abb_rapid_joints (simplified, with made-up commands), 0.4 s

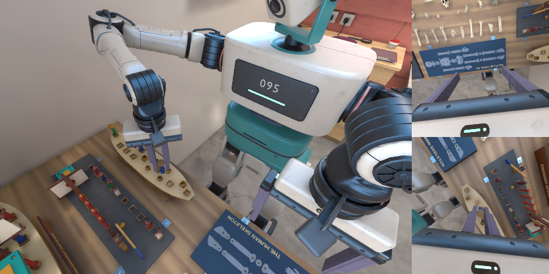R joints 107 45 -100 120 -79 86 22, 378 -166 175, 1 0 -100, 79 -61 1, 21. L joints 106 48 -82 117 -71 103 -108, 370 190 266, 0 0 -100, 0 -100 0, 128. Torso joints 330. Base. Camera 560 134 644, -55 -42 -72, -63 78 3
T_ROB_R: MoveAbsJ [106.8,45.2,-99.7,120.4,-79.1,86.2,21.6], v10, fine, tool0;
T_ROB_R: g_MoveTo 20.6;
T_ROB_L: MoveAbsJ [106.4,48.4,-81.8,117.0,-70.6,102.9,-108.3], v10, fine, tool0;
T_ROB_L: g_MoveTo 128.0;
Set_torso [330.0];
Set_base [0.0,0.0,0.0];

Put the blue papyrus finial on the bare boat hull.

T_ROB_R: MoveAbsJ [99.6,32.9,-100.1,121.2,-85.8,81.6,1.4], v300, fine, tool0;
T_ROB_R: g_MoveTo 0.0;
T_ROB_L: MoveAbsJ [106.5,48.3,-81.8,117.0,-70.5,102.9,-108.2], v10, fine, tool0;
Set_base [0.0,-0.1,0.0];
